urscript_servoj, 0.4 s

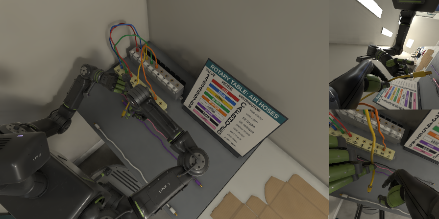R joints 84 22 -76 102 87 -96 106, 395 11 176, -53 35 -77, 73 -29 -62, 11, tips 15 28 125, 15 66 126, 6 44 74, -10 40 66, -22 39 59. L joints 25 16 -3 100 110 -76 -84, 464 65 228, 34 -84 -42, 32 52 -79, 0, tips 16 -38 126, 16 -54 126, 6 -45 63, -10 -43 56, -22 -42 51. Torso joints 457. Base. Camera 178 -307 1034, 35 23 -91, 57 -82 1
servoj([1.4703, 0.3797, -1.3291, 1.7859, 1.5214, -1.6808, 1.8489]) # right
rq_move(225) # right
set_thumb([0.015, 0.028, 0.125]) # right
set_index([0.015, 0.066, 0.126]) # right
set_middle([0.006, 0.044, 0.074]) # right
set_ring([-0.010, 0.040, 0.066]) # right
set_little([-0.022, 0.039, 0.059]) # right
servoj([0.4394, 0.2859, -0.0519, 1.7429, 1.9226, -1.3253, -1.4676]) # left
rq_move(255) # left
set_thumb([0.016, -0.038, 0.126]) # left
set_index([0.016, -0.054, 0.126]) # left
set_middle([0.006, -0.045, 0.063]) # left
set_ring([-0.010, -0.043, 0.056]) # left
set_little([-0.022, -0.042, 0.051]) # left
set_torso([0.457])
set_base([0.000, 0.000, 0.0000])

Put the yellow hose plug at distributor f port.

servoj([1.4168, 0.3719, -1.3114, 1.7966, 1.4996, -1.6064, 1.9690]) # right
set_thumb([0.015, 0.029, 0.125]) # right
set_index([0.016, 0.065, 0.126]) # right
servoj([0.4391, 0.2858, -0.0514, 1.7421, 1.9237, -1.3255, -1.4678]) # left
rq_move(254) # left
set_thumb([0.017, -0.063, 0.117]) # left
set_index([0.021, -0.030, 0.117]) # left
set_little([-0.021, -0.042, 0.051]) # left
set_base([0.000, 0.000, 0.0005])
